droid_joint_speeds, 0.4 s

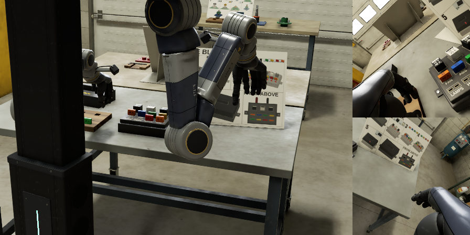R joints 95 14 -60 136 32 -106 -13, 334 -308 263, 0 0 -100, 100 0 0, 96, tips 15 -12 123, 21 106 124, 4 106 125, -13 107 122, -28 104 102. L joints 7 -1 1 102 -1 -55 2, 490 256 106, 15 3 -99, -97 -17 -15, 19, tips 15 -29 125, 24 -63 126, 6 -64 125, -10 -41 66, -21 -39 59. Torso joints 747. Base. Camera -966 -728 680, 85 41 -34, 44 -90 3

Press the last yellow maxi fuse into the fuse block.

[0.00, 0.00, 0.00, 0.00, 0.00, 0.00, 0.00, 0.00, 0.000, 0.000, 0.000, 0.000, 0.000, 0.000, 0.000, 0.000, 0.000, 0.000, 0.000, 0.000, 0.000, 0.000, 0.000, 0.43, 0.02, 0.47, -0.07, 0.80, -0.03, -1.08, 0.80, 0.000, 0.000, 0.000, 0.000, 0.000, 0.000, 0.000, 0.000, 0.000, 0.000, 0.000, 0.000, 0.000, 0.000, 0.000, 0.000, 0.000, 0.000, 0.000]
